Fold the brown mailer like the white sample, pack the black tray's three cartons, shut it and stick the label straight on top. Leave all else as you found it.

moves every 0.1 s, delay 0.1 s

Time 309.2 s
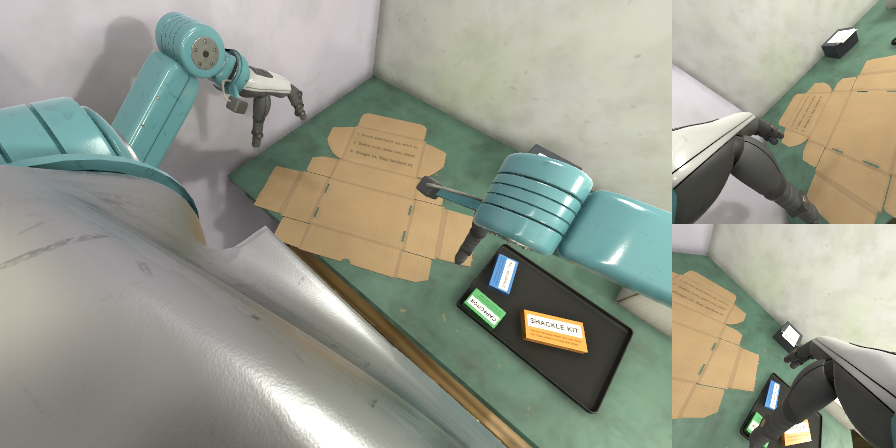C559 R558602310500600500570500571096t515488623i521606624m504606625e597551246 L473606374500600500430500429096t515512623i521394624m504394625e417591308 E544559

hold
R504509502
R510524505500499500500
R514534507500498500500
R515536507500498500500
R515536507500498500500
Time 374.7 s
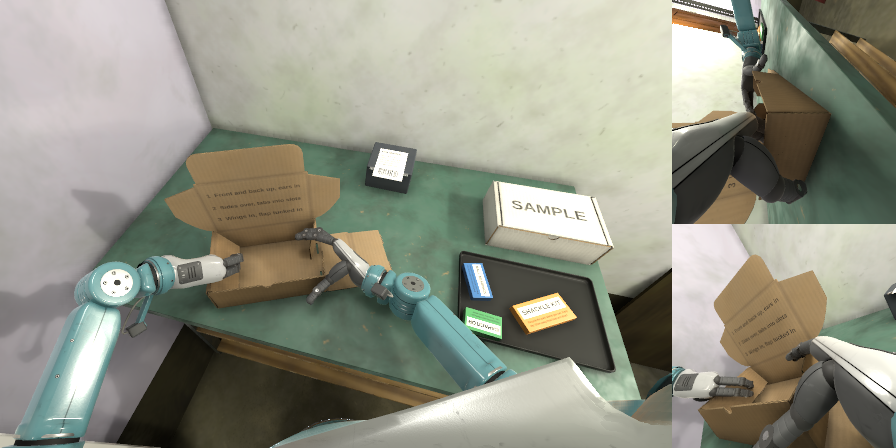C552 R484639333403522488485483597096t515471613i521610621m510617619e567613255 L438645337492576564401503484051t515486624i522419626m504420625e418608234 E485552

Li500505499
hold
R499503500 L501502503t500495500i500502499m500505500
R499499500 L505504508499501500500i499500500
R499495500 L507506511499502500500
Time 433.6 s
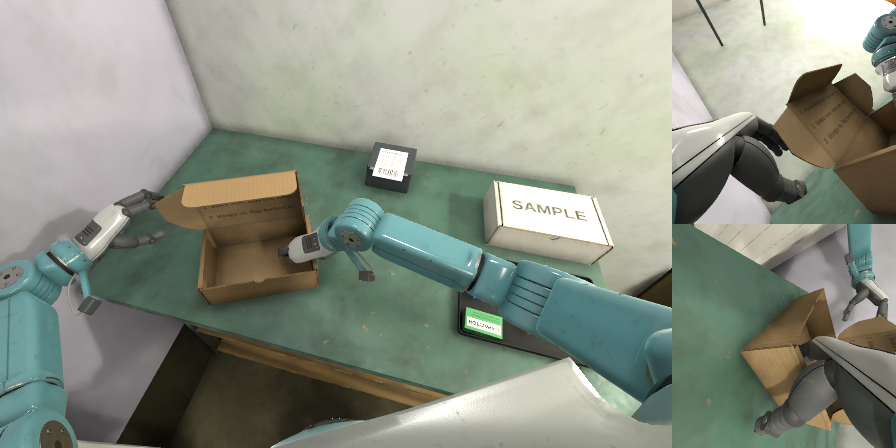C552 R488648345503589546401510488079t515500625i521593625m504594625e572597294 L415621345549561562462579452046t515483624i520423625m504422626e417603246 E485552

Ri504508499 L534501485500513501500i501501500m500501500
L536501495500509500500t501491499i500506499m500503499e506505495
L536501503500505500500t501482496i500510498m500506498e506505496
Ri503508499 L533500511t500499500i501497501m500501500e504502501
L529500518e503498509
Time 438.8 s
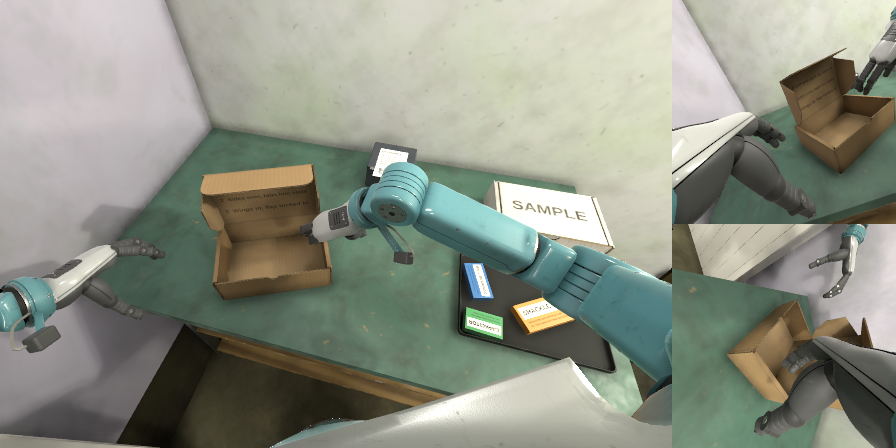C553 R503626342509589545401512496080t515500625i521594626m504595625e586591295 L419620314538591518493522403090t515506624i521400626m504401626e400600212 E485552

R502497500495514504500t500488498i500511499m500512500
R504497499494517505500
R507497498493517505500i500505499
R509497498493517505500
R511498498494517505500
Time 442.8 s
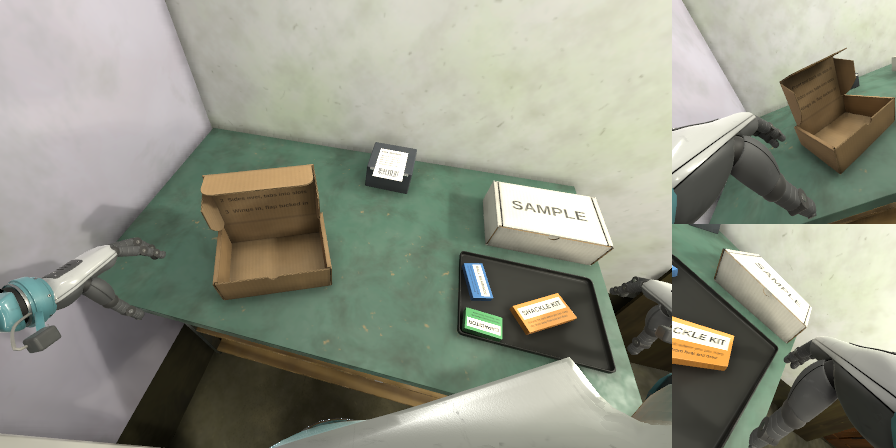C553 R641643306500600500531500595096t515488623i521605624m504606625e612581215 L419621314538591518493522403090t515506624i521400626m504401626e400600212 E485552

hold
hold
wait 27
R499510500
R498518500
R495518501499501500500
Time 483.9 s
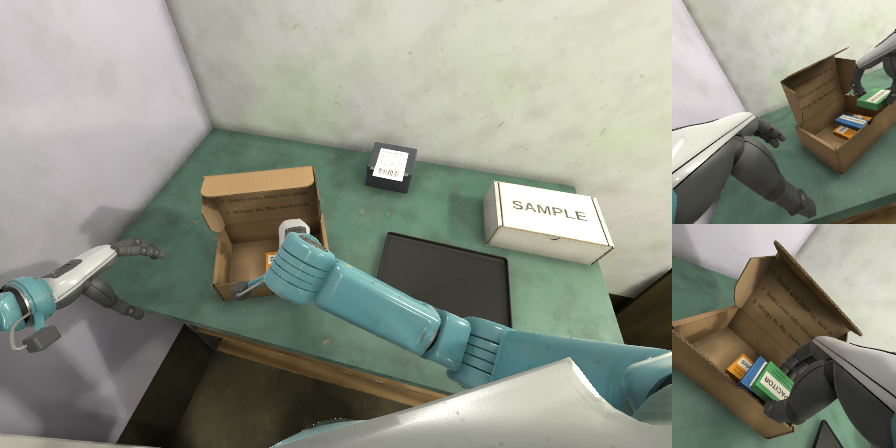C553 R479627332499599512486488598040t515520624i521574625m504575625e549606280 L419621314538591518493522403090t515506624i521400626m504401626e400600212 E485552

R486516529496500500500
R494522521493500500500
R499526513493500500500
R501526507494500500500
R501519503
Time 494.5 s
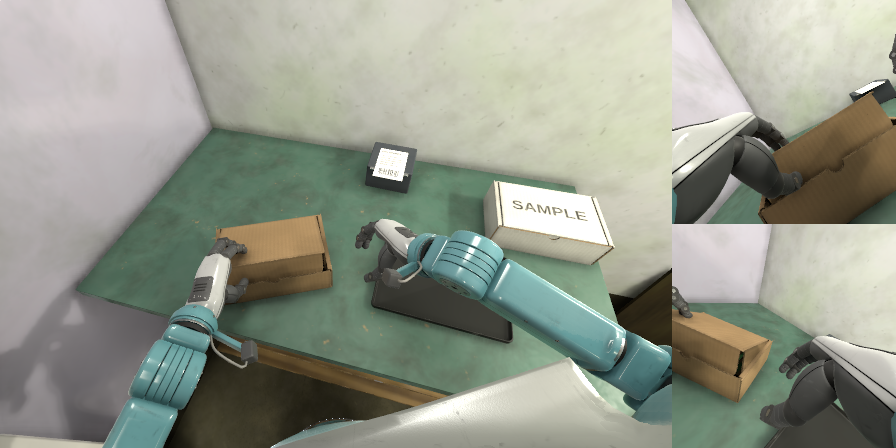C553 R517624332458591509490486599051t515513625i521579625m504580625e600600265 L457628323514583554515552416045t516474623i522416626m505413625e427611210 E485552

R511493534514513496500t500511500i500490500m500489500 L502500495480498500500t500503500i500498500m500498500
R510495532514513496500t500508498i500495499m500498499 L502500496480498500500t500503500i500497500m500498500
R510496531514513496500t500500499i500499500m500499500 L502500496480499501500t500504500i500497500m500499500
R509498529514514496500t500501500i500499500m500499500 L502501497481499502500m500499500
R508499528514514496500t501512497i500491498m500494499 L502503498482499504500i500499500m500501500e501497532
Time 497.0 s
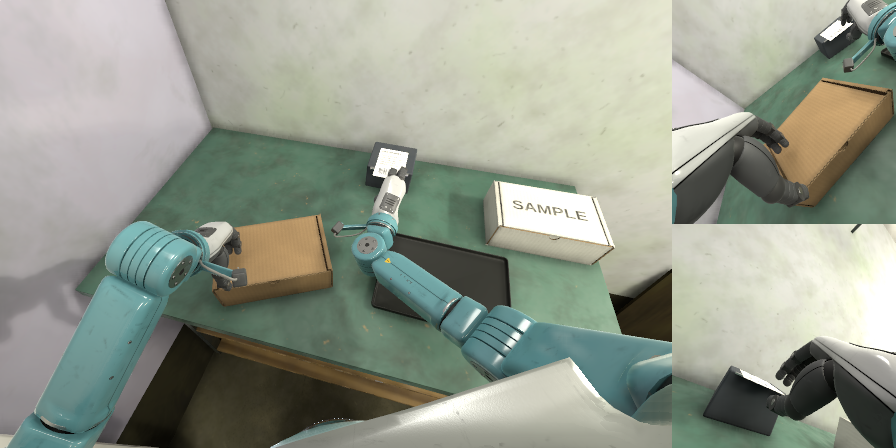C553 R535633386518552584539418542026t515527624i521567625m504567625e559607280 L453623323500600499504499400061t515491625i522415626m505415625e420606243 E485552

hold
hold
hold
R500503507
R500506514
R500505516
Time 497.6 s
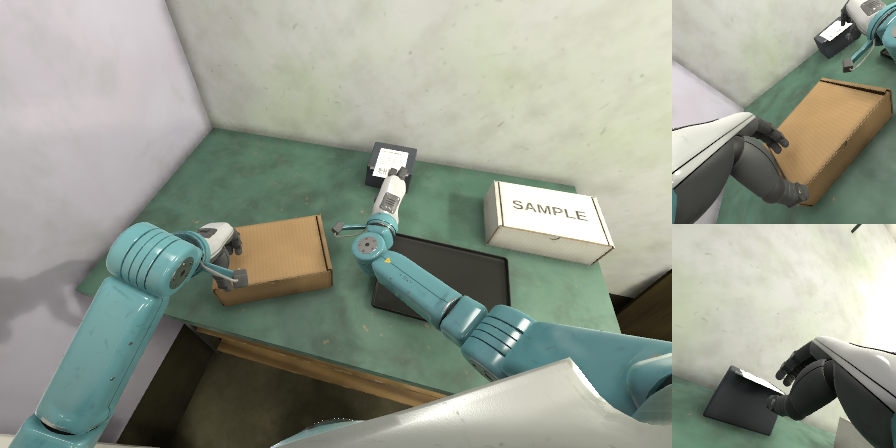C553 R535633388518552584539418542026t515527624i521567625m504567625e557605283 L453624323500600499504499400061t515491625i522415626m505415625e420606242 E485552

R500502514
R500499512
R500499510
R500500506
hold
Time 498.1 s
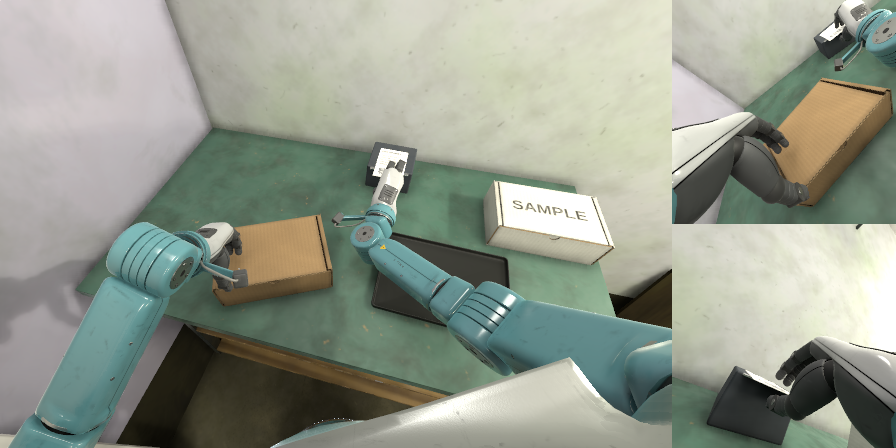C553 R535634395518552584539418542026t515527624i521567625m504567625e554602288 L453624323500600499504499400061t515491625i522415626m505415625e420606242 E485552

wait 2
Rt500506500i500495500m500495500
hold
Ri500494500m500494500
Rt500505500i500494500m500494500
Rt500504500i500495500m500494500
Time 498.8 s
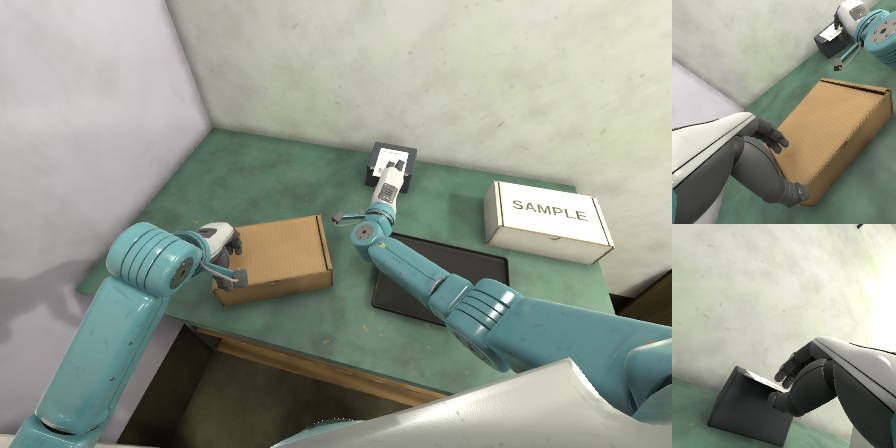C553 R535634395518552584539418542014t515532624i521561626m504562626e554602288 L453624323500600499504499400061t515491625i522415626m505415625e420606242 E485552

Rt500504500i500494500m500494500
Rt500504500i500494500m500499500
Rt500505500i500494500
Rt500506500i500495500
Rt500506500m500499499
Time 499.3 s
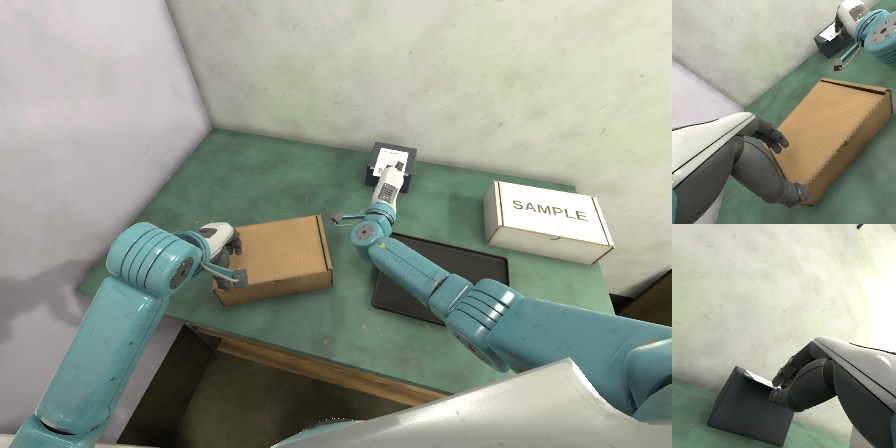C553 R535634395518552584539418542005t515536625i521553626m504559626e554602288 L453624323500600499504499400061t515491625i522415626m505415625e420606242 E485552

Rt501508497i500494497m500495498
Rt502515494i499489495m500493497
Rt502520491i499486493m500491496
hold
Rt502517493m501491496
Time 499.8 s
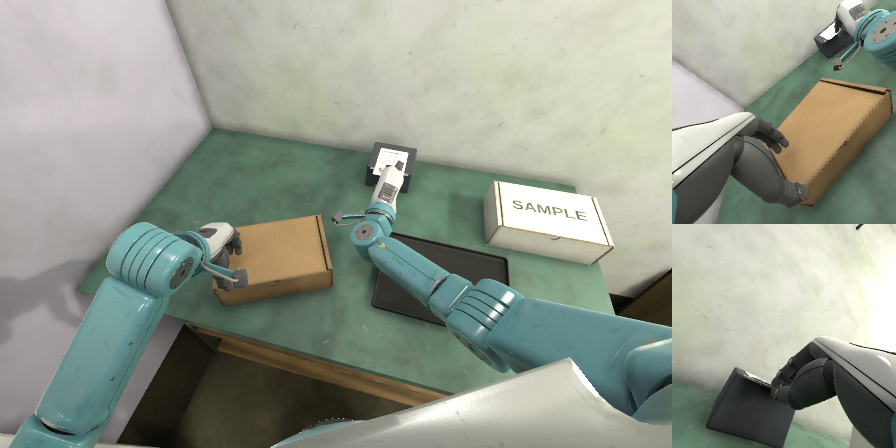C553 R535633395518551584539418542000t515540624i522551625m504558625e554602289 L453624323500600499504499400061t515491625i522415626m505415625e420606243 E485552

Ri497488495
hold
hold
R501497501 L497499505500507500500t500495500i500503500m500506500
R502490501498500500500 L494499510500514500500t500490500i500509500m500511500
R502484502 L492499512500517500500i500510500m500505500
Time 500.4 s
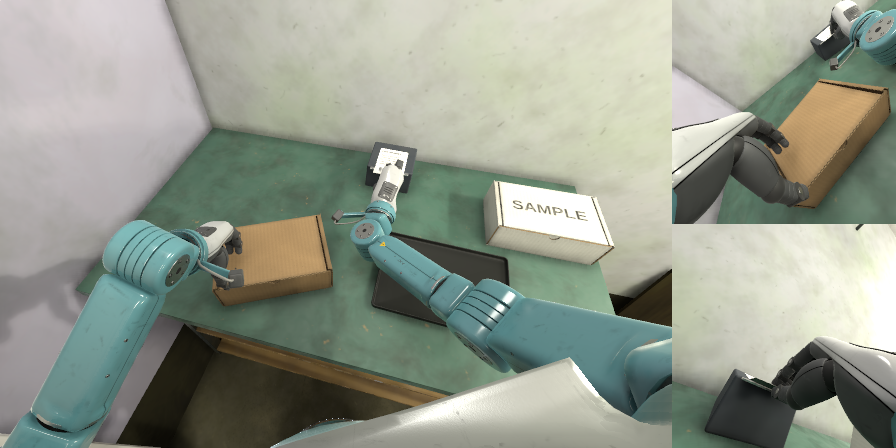C553 R535631395518552583539418543000t515541623i521550625m505555624e556603288 L452623325500600499494499400053t515487625i522419626m505420626e417605243 E485552

R502479503m500495498 L493499511500518500500t500496500i500504500m500505500
R503476504 L494499510500518499500t500501500i500502500m500501500
R503473505t503512495i499489495m500497499 L493499510500517499500t500496499i499505499m500504499
R501466505t503509496i499491496m500498499 L493499511501517500500t500499500i500502500m500502500
R500459502e511498502 L493499512501517500500t500496499i500503499
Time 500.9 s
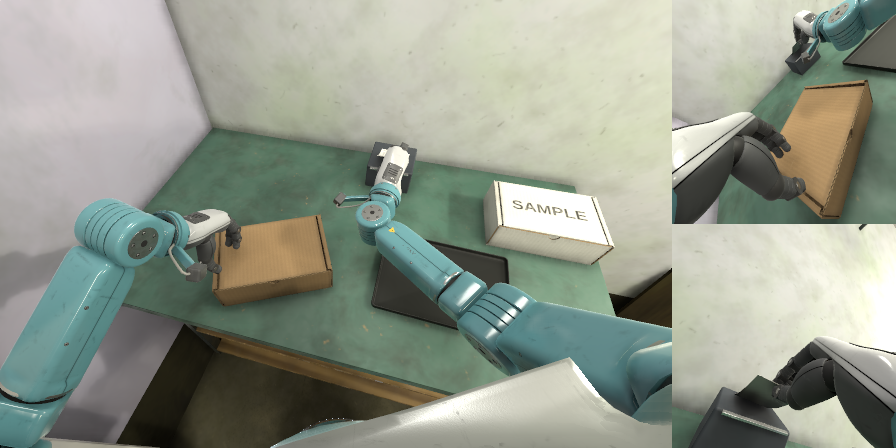C553 R536618397518553583539419543000t514541623i521550625m505555625e559603287 L448623331500600500463500407039t515481624i521427626m505426625e410599248 E485552

R498460497501499500500e515497503 L493499511500518500500t499500500i500499500
R493468491501497500500t503510497e513500499 L493499511500518500500t499500500
R481480480500495500500e506505490 L493500511500517500500t500501500
R469489470500493500500 L493500511500517500500i500499500
R463494464500493500500e500508485 L493499511501517500500
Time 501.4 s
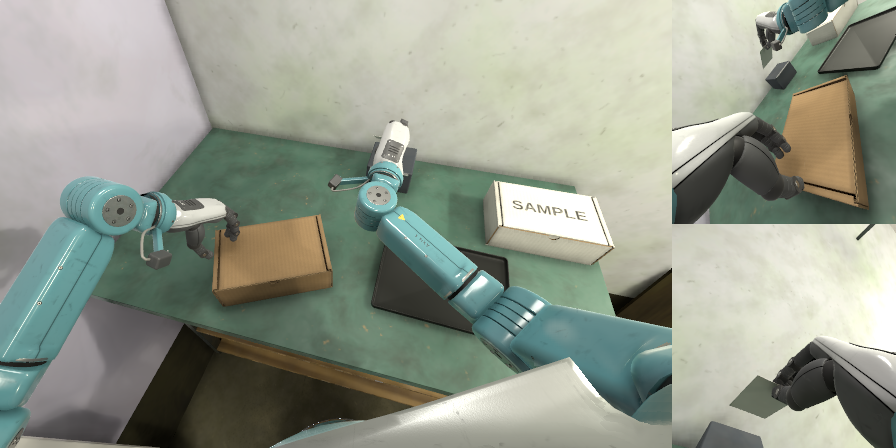C553 R528604390512553584536419546000t514541623i521550625m505555624e563605284 L445623337500600499435499424040t515481624i521426625m505426626e406593255 E485552

R462497462500493500500e500506489 L493499511500517500500
R462499462500493500500t503512495i499490495e499505490 L493499511500518500500
R462500463500493500500t504514495i499489495m500497499e499503494 L493499511500518500500
R462500463501492500500t504516494i499487495m500496499e497503494 L493499510500517500500
R463501463500492500500i500487494e493504490 L494499510500516500500
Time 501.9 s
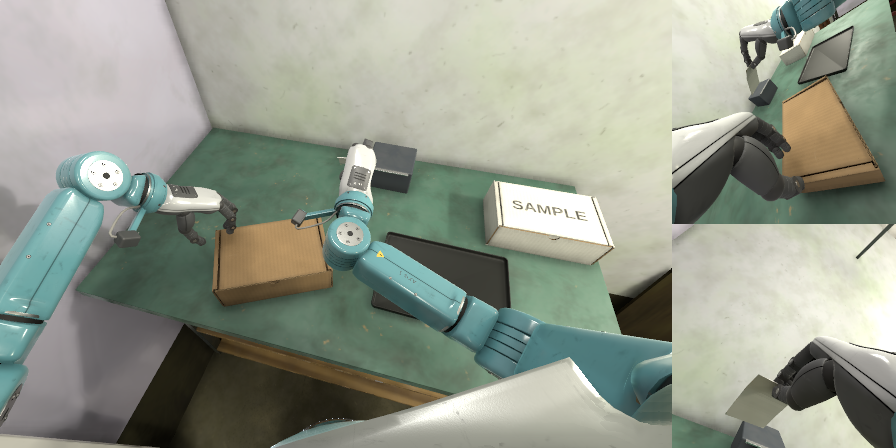C553 R508603370501552585529418550000t514542623i520551625m504555625e563607279 L441622343500600500415500448040t515481624i521426625m505426626e407586264 E485552

R463502463500492500500t504512496i500488495m500497499 L496499507500510500500
R462502463500492500500t503510497i500490496m500498499 L498500503501504500500
R462503463500492500500i498491496 L500500500
R463504463500492500500
R463505463500492500500e486503488
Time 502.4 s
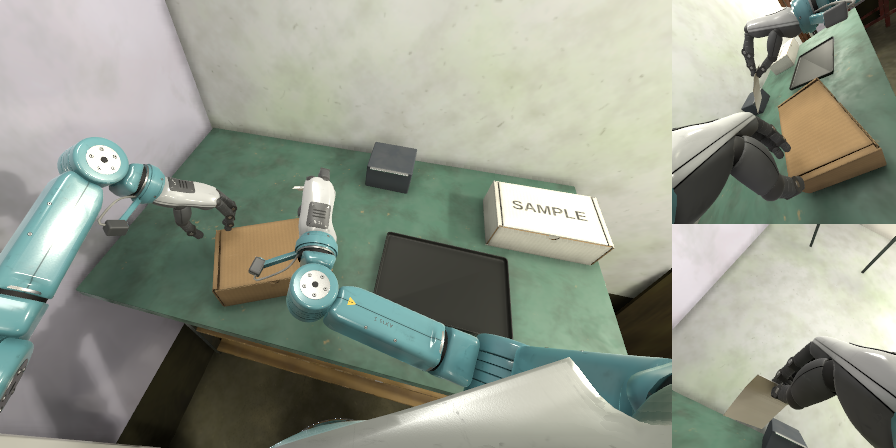C553 R487604350489552585522418553000t515541624i522550625m504555625e556610271 L440622344500600500410500457040t515481624i521426625m505426626e408584267 E485552

R462507463500492500500
R462508463500492500500
R465508465500492500500
R478506478
hold
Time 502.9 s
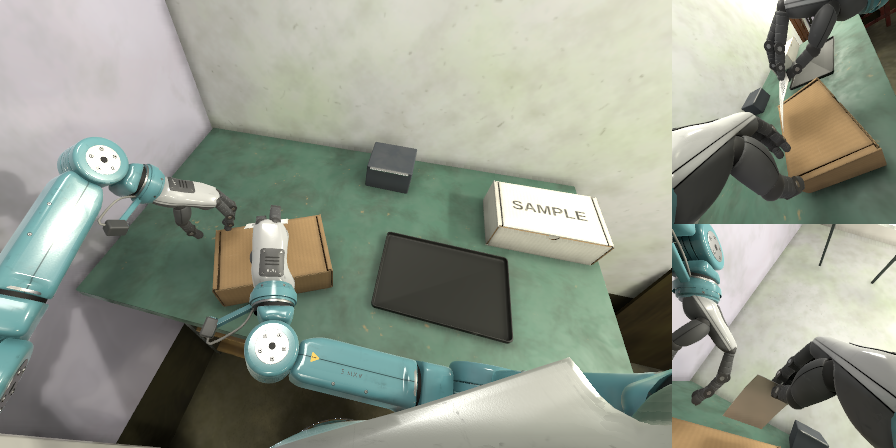C553 R469608333479552583515418555000t515541624i522550625m504555625e548611265 L440622344500600500410500456040t515481624i521426625m505426626e408584267 E485552

R500500500499499500500
R501500501
hold
hold
hold
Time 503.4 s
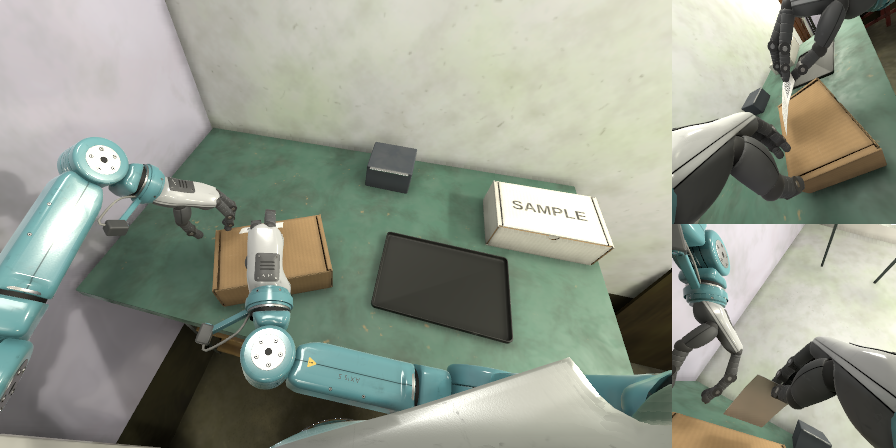C553 R469608332478553582514419556000t515541624i522550625m504555625e548611265 L440622344500600500410500456040t515481624i521426625m505426626e408584267 E485552

R500509500500501499500
R500517500
R499521499500501499500
R500520499500501499500
R500520498
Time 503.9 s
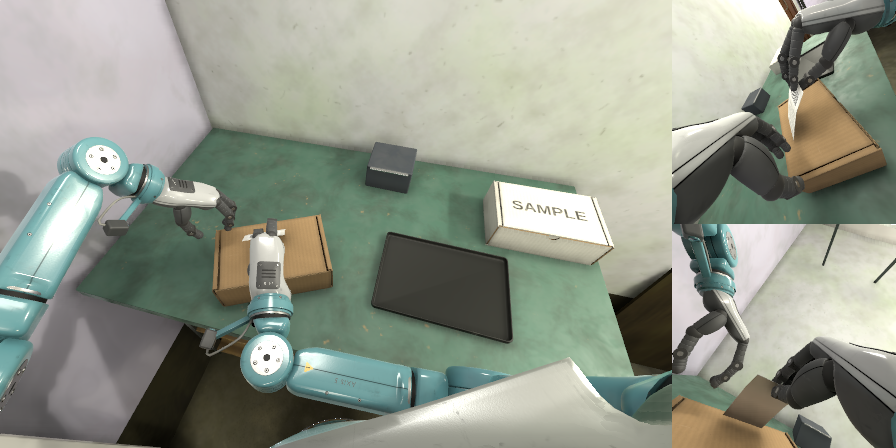C553 R469615332480553583514418556000t515541624i522550625m504555625e547611264 L440622344500600500410500456040t515481624i521426625m505426626e408584267 E485552

R501520497
R501518496
R501517495
R501516495t504510496
R501515496
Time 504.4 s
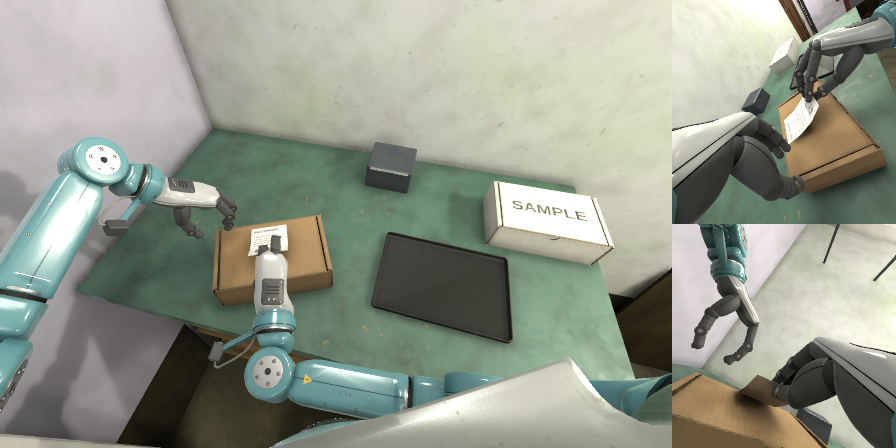C553 R470625330480553583514418556000t515541624i522550625m504555625e547611262 L440622344500600500410500456040t515481624i521426625m505426626e407584267 E485552

R500514497
R500513497
R500508498
hold
hold
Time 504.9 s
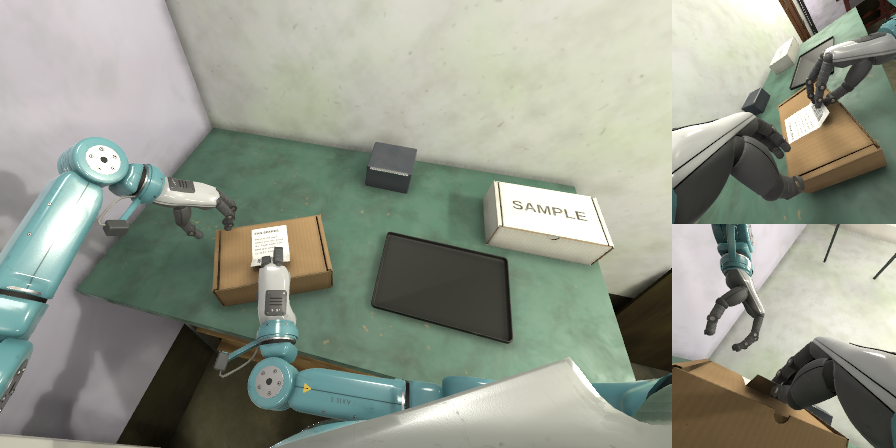C553 R470630329480553583514418556000t516541623i522550625m504555625e546611262 L440622344500600500410500456040t515481624i521426625m505426626e407584267 E485552

L521504505
L541508510
L548510512
L542510510
Ri498490495m500498499 L534510507
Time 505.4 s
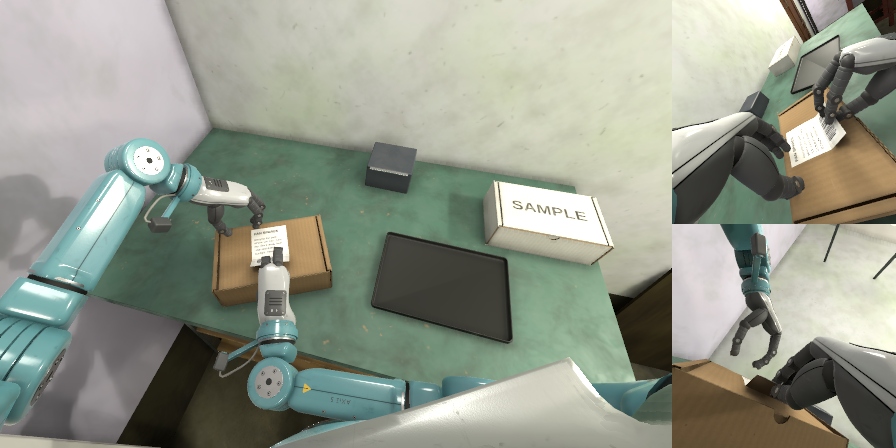C553 R470630329480553582514418556000t516541624i522550625m504555625e546611262 L457626348500600500410500456040t515481624i521426625m505426626e418585272 E485552

L527511505
L516511503
L507511501
L501511500
L500510500
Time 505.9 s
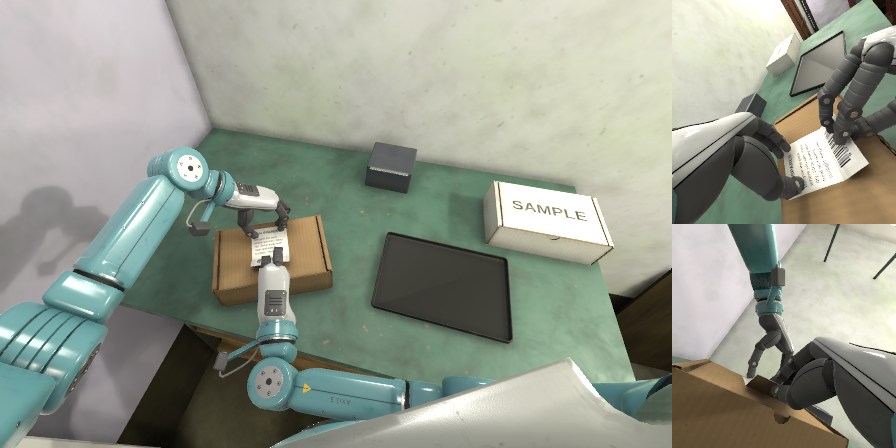C553 R470630329480553582514418556000t516541623i522550625m504555625e546611262 L465632350500600500410500456040t515481624i521426625m505426625e424586274 E485552

L499508500
Rt503512496i498488495m500497499 Lm499498500
Rt503514494i498487494 Lt500498500
Rt503516494i498486494m500496498
Rt503512495i498490495m500497498 Li500498500m499498501
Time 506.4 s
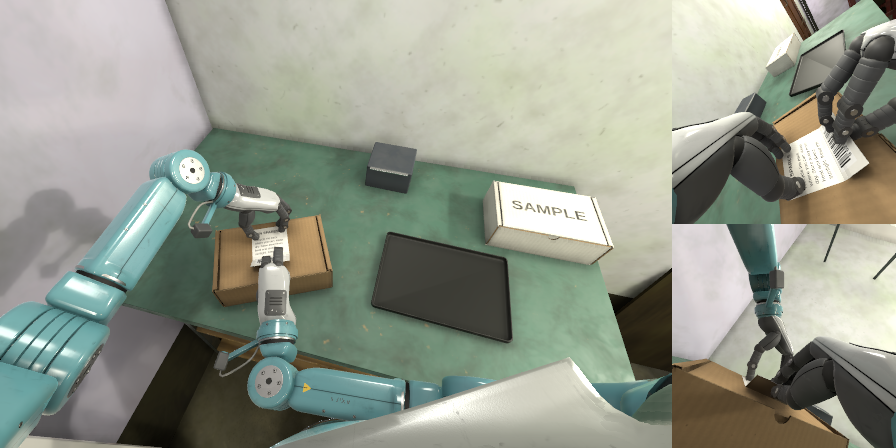C552 R470630329480553582514418556000t516541623i523550625m504555625e546611262 L465632350501600501410501457041t516482624i521427625m504426625e424586274 E485552

Rt501504499i498496499m500499500
Rt500499500i498501500m500501500 Lt499497500
Rt500499500i500502500m500502500 Lt499497501
Rt500498500i500502500m500502500 Lt499496500i500501500m500500501
Rt500498500i500503500m500503500 Lt500493499i500504500m500501500
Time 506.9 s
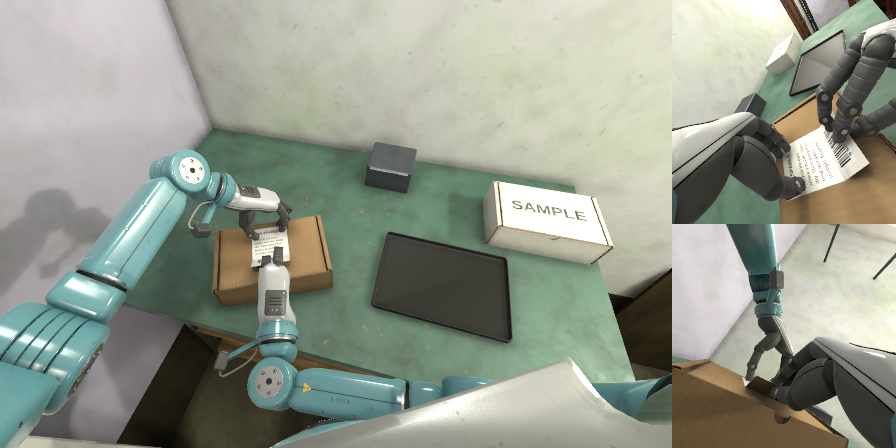C552 R470630329480553582514418556000t515539624i522552625m504557625e546611262 L465632351500600501410500457041t516482625i521426625m504426625e424585274 E485552

Rt500494500i500508500m500506500 Lt500491499i500506500m501503500
Rt500491500i500510500 Lt500493499i500504500m500502500
Rt501490500i500509500m500504500 Lt500496500i500501500m500501500
Rt501491500 Lt499499500m500499500
Lt499500500i500499500
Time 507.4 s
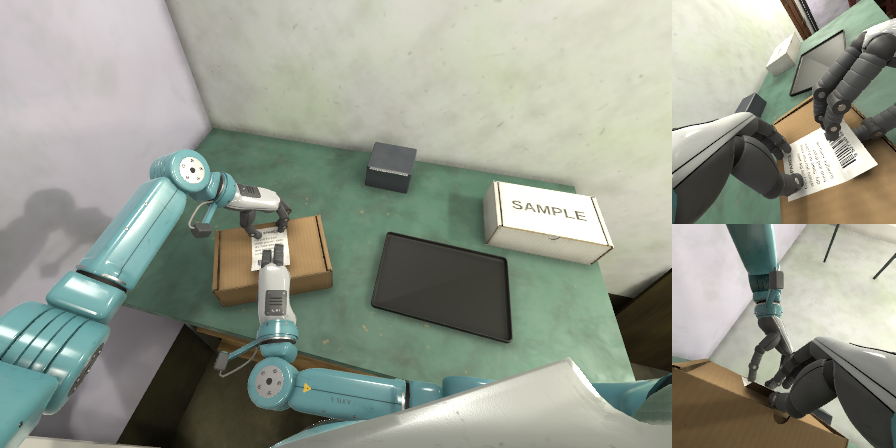C552 R470630329480553583514418556017t514530623i522562625m504563625e546611262 L465632351501600501410501457034t516477624i522428625m504428625e424585274 E485552

Lt499501500
R499500500t502495501
R499498500 Lt499502500
R499497500 Li500499500
R499498498t502497501
R499499496t502498501 Lm500499501
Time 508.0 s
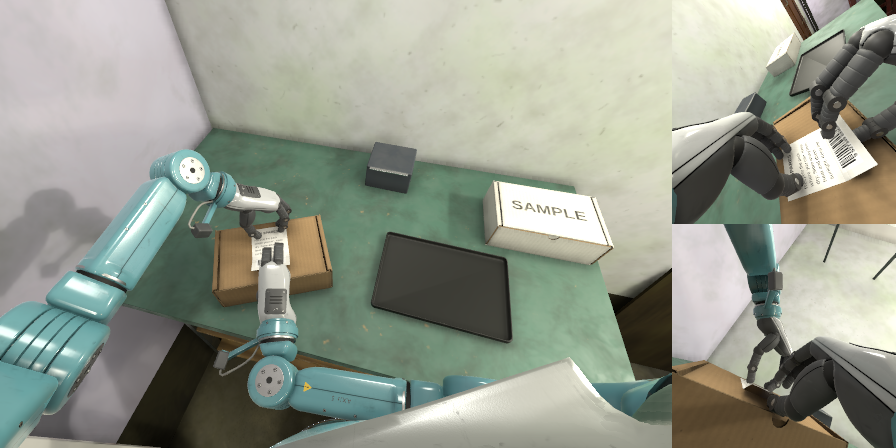C552 R470629329480553583514418556022t514526624i522563625m504563625e547612262 L465632351501600501410501456035t516477624i522428625m504427624e424586274 E485552

R498499491t502500501 Lt499502501
R499499487t502501501e501501497 Li499498501
R500499485500500500500 L498507499m500498501
R501500486t501502500
R504501491t499504499
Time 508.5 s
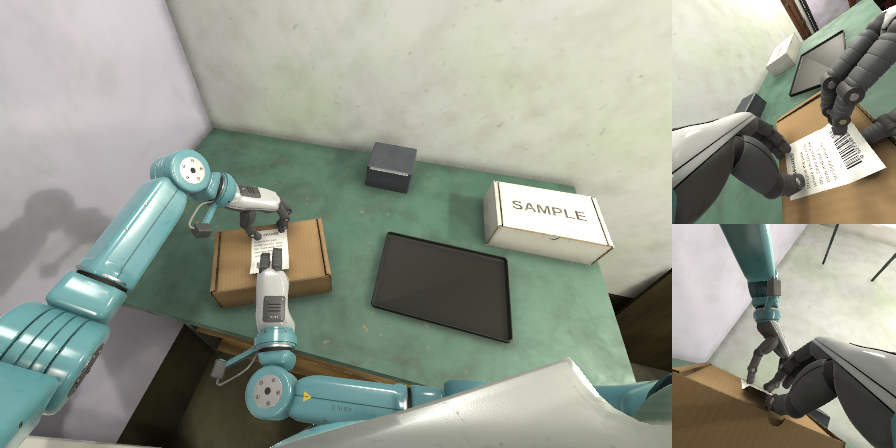C552 R470629324480553583514418556022t516526625i522563625m504563625e547612260 L466632351501600501410501456036t517479624i521428625m504427625e424586275 E485552

R507500495 L498506500t498501500
R517498499 L498499500
R528497502 L498492498
R536495505 L501490490t499502500i500499500
R539495506 L504493480
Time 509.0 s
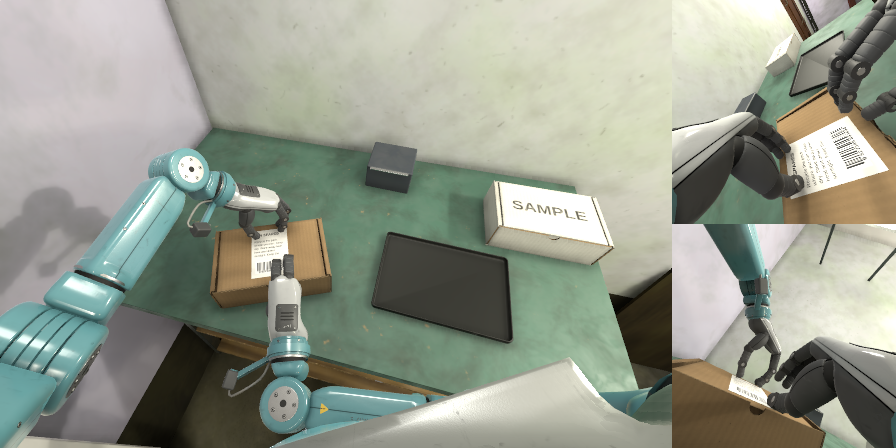C553 R479627322480553582514418556018t515530624i522563625m504563625e559613258 L465630349500600500410500456038t515479624i521427626m504426625e422586273 E485552

R543495510 L504499476
R546496515 L504502479
R549497519e546490510 L503508487
R551496522e547486512 L501512495
R552496524e546482511 L500510500
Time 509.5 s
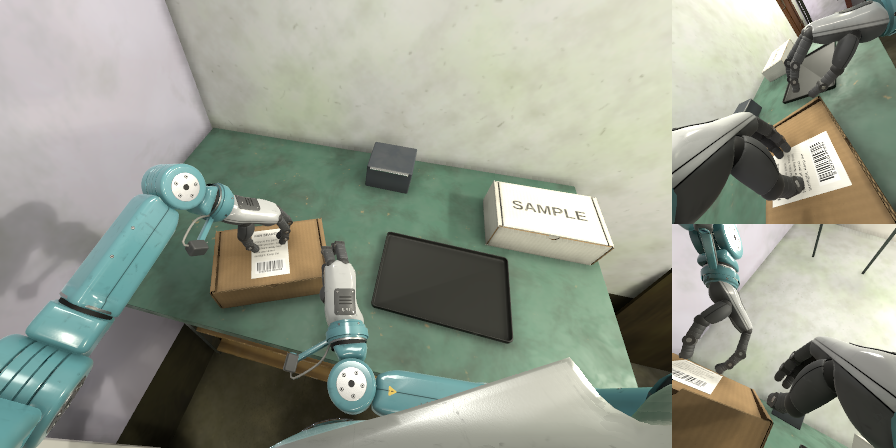C553 R503625329480553582514418556018t515530624i522563625m504563625e583609262 L467631340500600501410500456040t515481624i521426626m504426625e419592266 E485552

R548496523e541481509 L500505500
R530498515 L499502500
L499499500i500499500m500498500
L500494498
R500500500 L501489493
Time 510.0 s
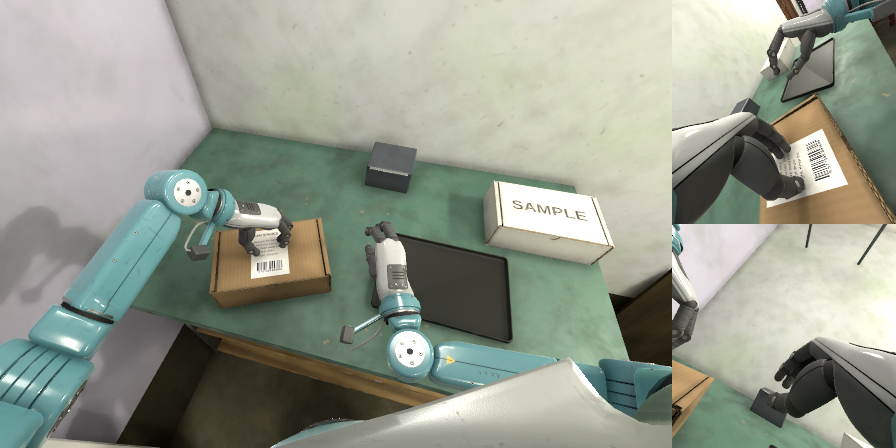C553 R519624337480553582514418556018t515530624i522563625m504563625e594603264 L467631340500600500410500456040t515481624i521426626m504426625e419592266 E485552

L504491481
L506498471
L504505478m500501500
L501509491
L500510500
